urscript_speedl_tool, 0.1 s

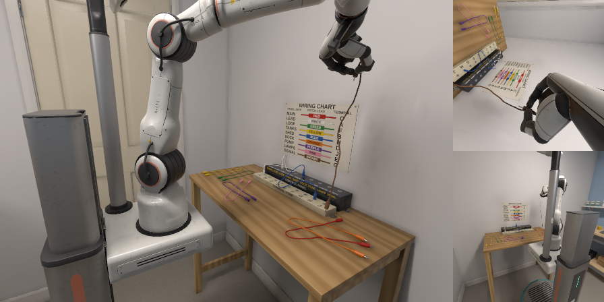R 391 -76 687, 79 54 29, -34 -1 94, 0, tips 24 52 154, 26 80 156, 9 64 91, -15 60 81, -31 59 74. Base. Camera 472, 0 24 97, 100 -1 0

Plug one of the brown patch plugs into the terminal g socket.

speedl(in_tool([0.002, -0.003, 0.005, 0.00, 0.00, 0.00]), a=5)
rq_move(255)
set_thumb([0.000, 0.000, 0.000])
set_index([0.000, 0.000, 0.000])
set_middle([0.000, 0.000, 0.000])
set_ring([0.000, 0.000, 0.000])
set_little([0.000, 0.000, 0.000])
set_base([0.000, 0.000, 0.00])
